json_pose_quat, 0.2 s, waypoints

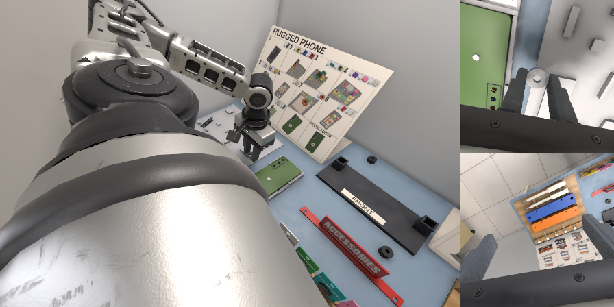R 273 -297 521, 0 0 -100, 0 100 0, 110. L 283 401 61, 1 1 -100, -21 98 0, 27. Base. Head 66 49. Camera 71 71 508, 26 60 -76, 92 -40 0
{"right": {"position": [0.273, -0.297, 0.521], "rotation": [0.000, 0.000, 1.000, 0.000], "gripper": 0.110}, "left": {"position": [0.283, 0.401, 0.061], "rotation": [0.003, -0.105, 0.994, 0.003], "gripper": 0.027}, "base": [0.000, 0.000, 0.000], "head": [1.158, 0.857]}

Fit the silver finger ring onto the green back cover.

{"right": {"position": [0.274, -0.296, 0.521]}, "left": {"position": [0.299, 0.325, 0.048], "rotation": [0.004, -0.109, 0.994, -0.001], "gripper": 0.024}, "base": [-0.001, 0.000, 0.000], "head": [1.156, 0.856]}
